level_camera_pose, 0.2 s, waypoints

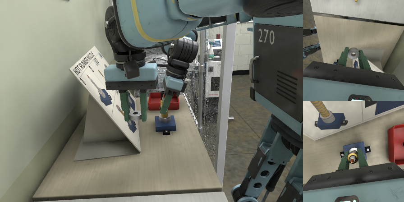R 23 305 671, -35 94 -1, -1 0 100, 24. L -52 223 458, 0 100 0, -99 0 11, 30. Base. Camera 375, -2 38 92, 100 6 0
R506576418465594499499500600024 L487556365500600500401500511030 B500500500

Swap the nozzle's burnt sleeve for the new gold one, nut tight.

R506577418465594499499500600000 L487556365500600500401500511000
